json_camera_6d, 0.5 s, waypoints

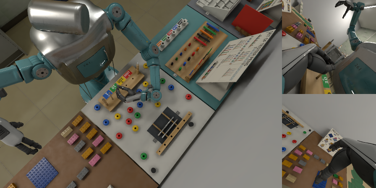R -420 158 644, -1 30 95, 68 70 -22, 96, tips 15 -12 123, 21 106 124, 4 106 125. L -129 -30 1015, -77 -61 18, 63 -73 24, 3, tips 19 -38 125, 20 -56 125, 4 -56 125. Base. Camera 1882, 1 -31 -95
{"right": {"position": [-0.420, 0.158, 0.644], "rotation": [0.734, -0.645, 0.212, 0.679, 0.701, -0.218], "gripper": 0.096, "thumb": [0.015, -0.012, 0.123], "index": [0.021, 0.106, 0.124], "middle": [0.004, 0.106, 0.125]}, "left": {"position": [-0.129, -0.030, 1.015], "rotation": [0.014, -0.304, -0.953, 0.633, -0.734, 0.244], "gripper": 0.003, "thumb": [0.019, -0.038, 0.125], "index": [0.020, -0.056, 0.125], "middle": [0.004, -0.056, 0.125]}, "base": [0.000, 0.000, 0.000]}

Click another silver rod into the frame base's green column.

{"right": {"position": [-0.420, 0.158, 0.644], "rotation": [0.734, -0.645, 0.212, 0.679, 0.701, -0.218], "gripper": 0.096, "thumb": [0.015, -0.012, 0.123], "index": [0.021, 0.106, 0.124], "middle": [0.004, 0.106, 0.125]}, "left": {"position": [-0.130, -0.034, 1.007], "rotation": [0.013, -0.303, -0.953, 0.633, -0.735, 0.243], "gripper": 0.000, "thumb": [0.018, -0.043, 0.123], "index": [0.021, -0.051, 0.124], "middle": [0.004, -0.054, 0.124]}, "base": [0.000, 0.000, 0.000]}
